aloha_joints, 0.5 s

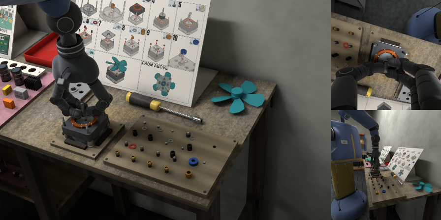R joints 115 18 -115 119 -64 14 29, 614 14 55, -1 0 -100, -94 35 1, 3, tips 0 -15 159, 15 13 161, -15 9 159. Torso joints 575. Camera 787 -917 766, 2 79 -62, 99 -9 -7
[2.014, 0.313, -2.007, 2.076, -1.122, 0.238, 0.513, 0.02, 0.000, -0.015, 0.159, 0.015, 0.013, 0.161, -0.015, 0.009, 0.159, 0.575]

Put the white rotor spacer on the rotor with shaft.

[2.007, 0.312, -2.010, 2.075, -1.121, 0.229, 0.512, 0.01, 0.000, -0.015, 0.158, 0.015, 0.011, 0.160, -0.015, 0.008, 0.159, 0.575]
